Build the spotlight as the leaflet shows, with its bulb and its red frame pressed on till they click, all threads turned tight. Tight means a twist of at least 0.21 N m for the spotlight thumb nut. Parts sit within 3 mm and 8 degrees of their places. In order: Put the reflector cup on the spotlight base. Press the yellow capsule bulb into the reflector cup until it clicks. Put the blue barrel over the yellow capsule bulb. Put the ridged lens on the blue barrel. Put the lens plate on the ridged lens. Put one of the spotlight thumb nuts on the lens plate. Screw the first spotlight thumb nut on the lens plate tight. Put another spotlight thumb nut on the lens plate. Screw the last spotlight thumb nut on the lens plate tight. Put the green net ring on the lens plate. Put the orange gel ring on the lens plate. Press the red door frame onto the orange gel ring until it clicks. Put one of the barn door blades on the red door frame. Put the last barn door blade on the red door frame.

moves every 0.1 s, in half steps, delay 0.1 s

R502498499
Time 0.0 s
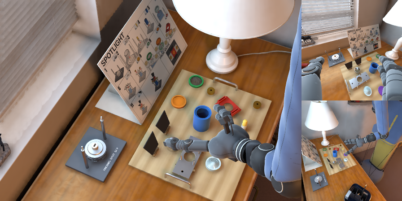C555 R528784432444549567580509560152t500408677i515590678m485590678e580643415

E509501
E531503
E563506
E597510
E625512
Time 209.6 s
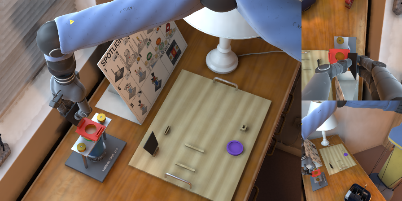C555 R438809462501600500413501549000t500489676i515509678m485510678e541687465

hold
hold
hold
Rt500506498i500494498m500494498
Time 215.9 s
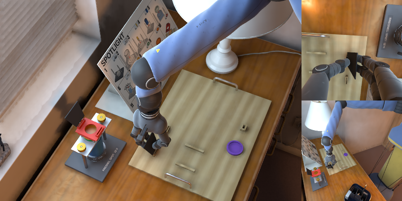C555 R496850459501600499410501544007t500484676i515515678m485513678e581705492

Rt500504500i500496500m500496500
Rt500499500i500496500m500495500
Rt500499500i500496500m500499500
Ri500495500
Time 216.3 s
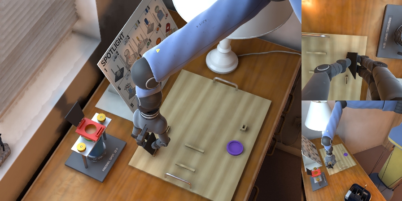C555 R496850459501600499410501544002t500486677i515511678m485510679e581705492

Rt500505498i500499499m500498498
Rt500509497i500497498m500494497
Rt500512496i500496497m500492497
Rt500510496i500495497
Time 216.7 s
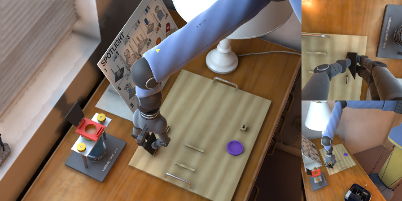C555 R496850459501600499410501544000t500487676i515509678m485509678e581705492

R499494497i500494497
R499484497m500492497e497488501
R499472497e501482503
R499466497
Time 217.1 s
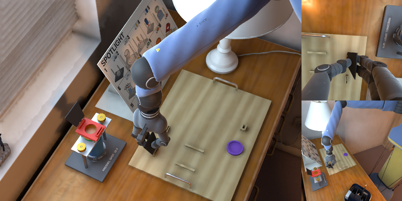C555 R496848459501600499410501544000t500488676i515509677m485509678e581704492

R499466497
R502480497500498500500
hold
hold
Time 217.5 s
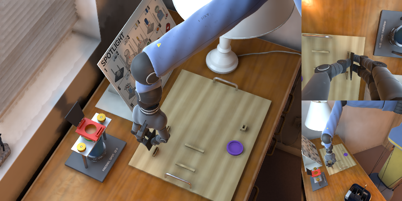C555 R496843459501600499410501543000t500488676i515509677m485508678e582701493

hold
hold
R501484498
R499468497502496501500
R495444497501482503500
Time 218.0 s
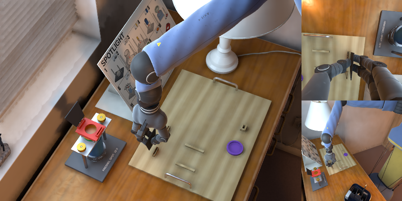C555 R496842459501600499410501543000t500488676i515509677m485508678e582700493

R489430495499466504500e508460505
R478424493501442506500e499450502
R468426491505424508500e494450498
R464438489506412509500e494456498
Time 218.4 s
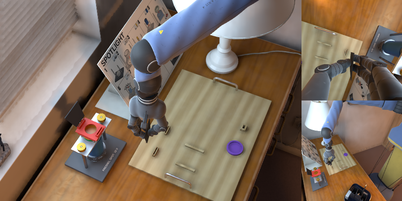C555 R492828458497600500401497512000t500488676i515509677m485508678e584692494

R463448490508410510500e492458495
R466460490508408510500e492462495
R468466491511408509500e490472493
R464464493512410510500e488466492
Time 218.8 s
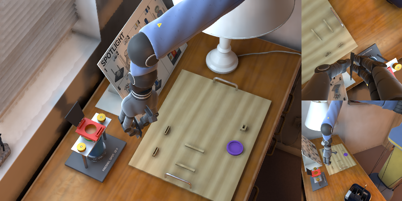C555 R485819457489599501415491449000t500488676i515509677m485508678e582683493

R466472490513410509500e485472490
R466472490516410508500e483474489
R464470489518408509500e488468490
R466472490520410510500e486468488
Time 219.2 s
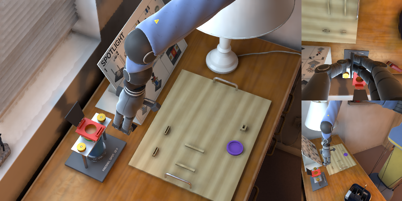C555 R477813455482598502465496407000t500488676i515509677m485508678e579675491

R466472490521410509500e486470488
R466470490523410508500e483468486
R466474490523412508500e481472485
R466472490525412509500e484468485
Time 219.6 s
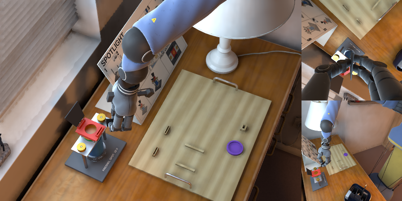C555 R469808454475597503529511405000t500488676i515509677m485508678e576667488

R466472490528414509500e485472486
R471476490526420508500e496508499
R475482491523432505500i500496499e512538515
R483498496517454504500e509550515
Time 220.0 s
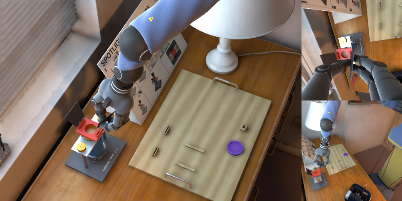C555 R462803452468595503576528441000t500488676i515509677m485508678e574662486

R492510497509476504500e503542509
R496508495e499526504
R501502496502498501500
R501494496
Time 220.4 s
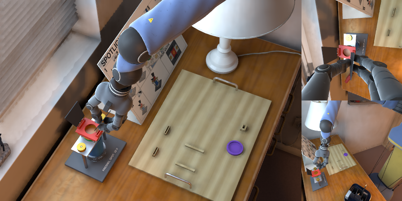C555 R460805452466594504584532456000t500488676i515509677m485507678e575669488

hold
hold
hold
R501498498504500505500e502518504
R500500500507502507500e512526510
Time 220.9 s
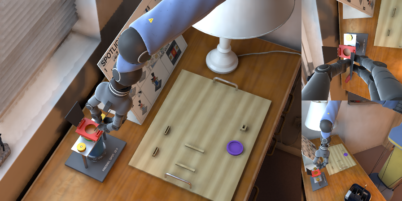C555 R460804452466594504584532456000t500488676i515509677m485507678e575669488

R502504501513502513500e519536515
R502504501515504517500
R503504499515504514500
R501502498510502511500
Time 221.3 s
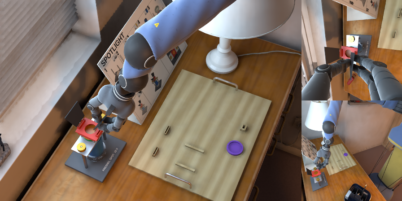C555 R460805453460591510581541458000t500488676i515509677m485507678e578674490

R501504498506500506500
R501506498i500494498
R501502498
R503500499502500501500
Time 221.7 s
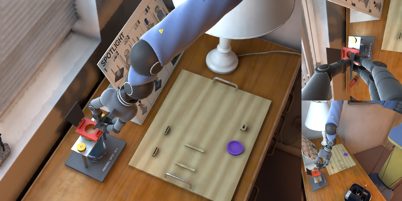C555 R459807453454587516578548459000t500488676i515509677m485507678e578675491

R502498497507500497500
R501498491512500493500
R494498487514500493500e458500477
R496498488514500493500e463510480
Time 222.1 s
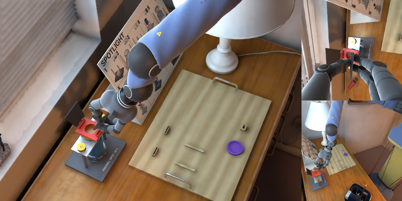C555 R460807453456588520579548461000t500488676i515509677m485507678e575675489

R498498492510500495500e478520490
R501498496e493526500
Re501520503
hold
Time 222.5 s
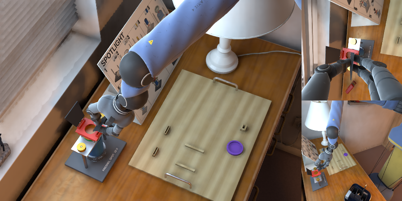C555 R459808452459588526580548465000t500488676i515509677m485507678e571677487

hold
hold
R501500496
R501504498
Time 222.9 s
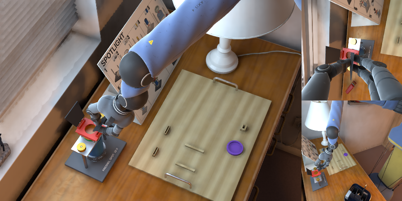C555 R459808452459587526580548465000t500488676i515509677m485507678e570678487

R501506498
R501504498
R502502497
hold
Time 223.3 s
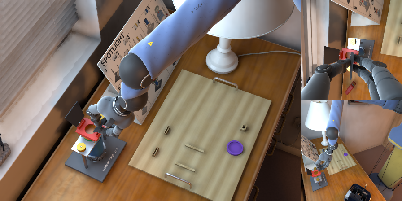C555 R459809452459587526580548465000t500488676i515509677m485507678e570679487

hold
hold
Rt500504499i500497499m500497499
Rt500499500i500499500m500499500
Rt500498500i500502500m500502500
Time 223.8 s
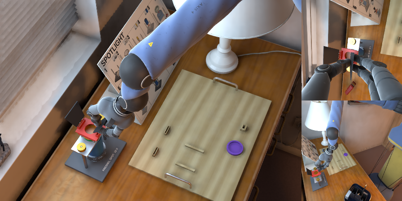C555 R459810452459587526580548465000t500488676i515509677m485508678e570679487

Rt500497500i500503500m500503500
Rt500497500i500504500m500504500
Rt500495500i500507500m500509500
hold
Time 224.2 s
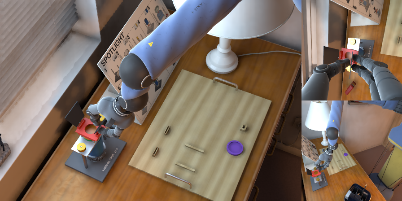C555 R459810452459587526580548465004t500485676i515511677m485510678e570679487

hold
hold
Ri500501500
hold
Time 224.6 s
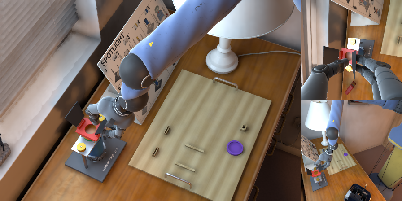C555 R459810452459587526580548465014t500481676i515517678m485518678e570679487

hold
R506486494
R510474492
R517458489
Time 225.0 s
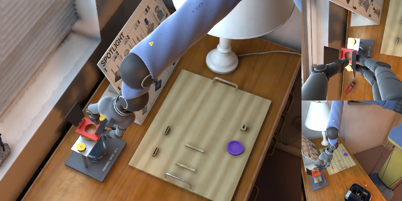C555 R460808452459587526580548465014t500481676i515518678m485518678e571679487

R521450485
R531450482502500504500
R538458479504502505500t500495500i500505500m500505500
R543468478505502508500t500487500i500514500m500513500e524488511
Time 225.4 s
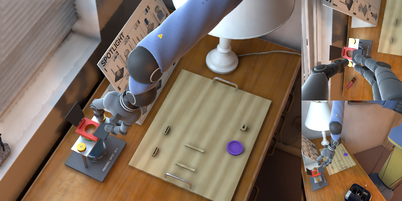C555 R465799449457586526579550465015t500481676i515518678m485518678e575674489

R544472476505500510500t500483500i500517500m500517500e527492513
R548474474507500512500e533492515
R551474473507500512500
R550476475506500513500
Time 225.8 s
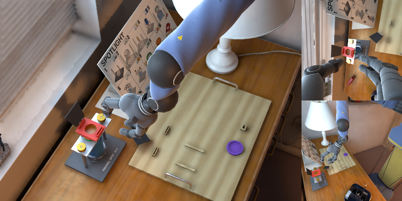C555 R474793445451582530575557467047t500464676i515534678m485534678e580671491

R547474476506500513500
R548476474507500512500
R545476475507500512500e513498506
R536482478505500510500e511498505
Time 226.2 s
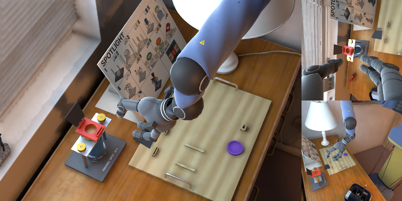C555 R484789440443575533569565470050t500463676i515535678m485535678e586671493

R525486483505500508500
R514492490
hold
R502498497
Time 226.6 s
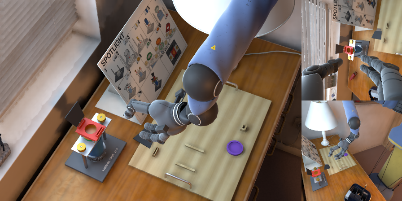C555 R488786438440572535566569471050t500463676i515535678m485535678e586670494

hold
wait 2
R503498495
hold
hold
